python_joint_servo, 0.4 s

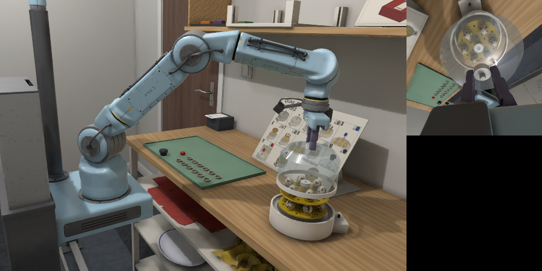R joints 52 40 13 62 -36 93 -30, 497 -433 249, 1 0 -100, -61 -79 -1, 27. Torso joints 523. Base. Camera -208 -975 514, 53 80 -30, 84 -54 4
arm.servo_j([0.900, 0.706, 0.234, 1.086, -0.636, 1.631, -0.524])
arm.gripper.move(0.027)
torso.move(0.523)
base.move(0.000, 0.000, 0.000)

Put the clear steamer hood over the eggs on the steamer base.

arm.servo_j([0.907, 0.732, 0.235, 1.203, -0.578, 1.450, -0.439])
arm.gripper.move(0.017)
